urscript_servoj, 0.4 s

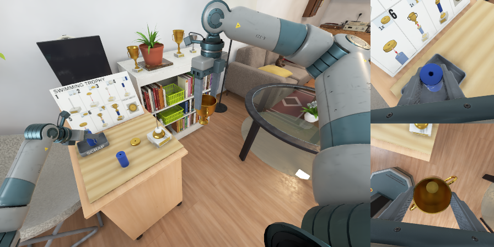R joints 108 50 -85 109 -73 103 -142, 543 -274 336, 0 0 -100, 41 -91 0, 80. L joints 43 26 -25 84 -138 73 -3, 818 242 69, 60 -28 -75, -43 -91 0, 38. Torso joints 652. Camera 135 -31 635, 70 -27 -66, -36 -93 0
servoj([1.8797, 0.8701, -1.4896, 1.9038, -1.2725, 1.7966, -2.4846]) # right
rq_move(95) # right
servoj([0.7465, 0.4510, -0.4357, 1.4747, -2.4113, 1.2748, -0.0569]) # left
rq_move(180) # left
set_torso([0.652])

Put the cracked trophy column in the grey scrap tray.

rq_move(115) # right
servoj([0.7230, 0.4354, -0.4212, 1.4578, -2.4327, 1.2528, -0.0718]) # left
rq_move(132) # left
